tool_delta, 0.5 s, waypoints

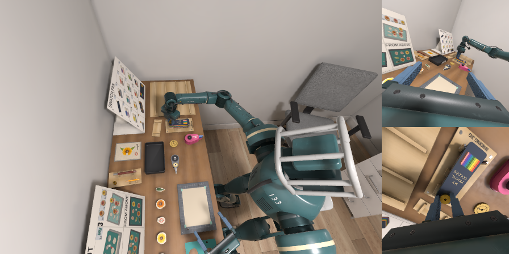R -56 951 671, 0 100 0, 78 0 -62, 23. L 132 818 80, -57 7 82, 82 -9 57, 110. Base. Camera 1004, 6 83 55, 100 -7 0

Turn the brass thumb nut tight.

R500500500500500555511 L500500500 B500500500
